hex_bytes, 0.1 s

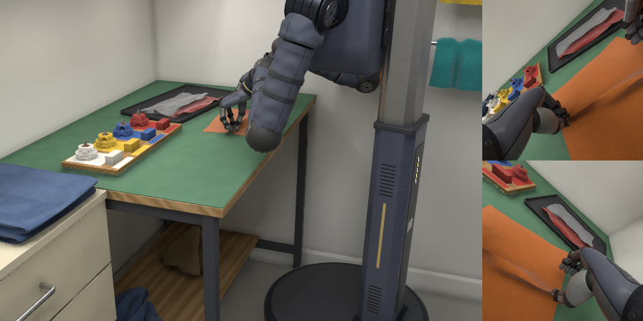R 34 558 1900, 0 100 0, -94 -1 33, 42, tips 15 18 124, 21 75 125, 4 75 126, -12 76 122, -28 78 109. L -21 577 1693, -1 100 0, 95 1 -33, 0, tips 14 -39 126, 21 -51 126, 3 -50 126, -13 -47 121, -28 -49 109. Base. Camera 596, 0 38 93, 100 0 0

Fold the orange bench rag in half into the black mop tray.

8007C17F780080080081A800800800800800800800800800800800800800800800800800800800800800FFF800800800800800800800800800800800800800800800800800800
